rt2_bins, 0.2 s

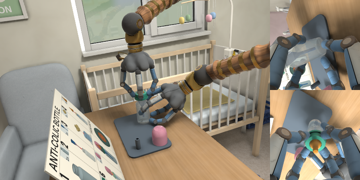R 696 -570 151, 0 0 -100, -88 48 0, 44, tips 0 -31 179, 33 0 178, 0 32 179, -31 0 178. L 672 -555 51, 65 -50 -57, -75 -31 -58, 66, tips 0 35 179, 46 2 185, -2 -50 186, -35 0 179. Camera 1083 145 497, -42 -83 -38, -86 49 -12

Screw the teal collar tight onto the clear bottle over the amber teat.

0 128 128 128 128 128 56 217 128 128 128 128 128 128 128 128 128 128 128 128 128 128 128 128 128 128 189 128 128 128 128 128 128 128 128 128 128 128 128
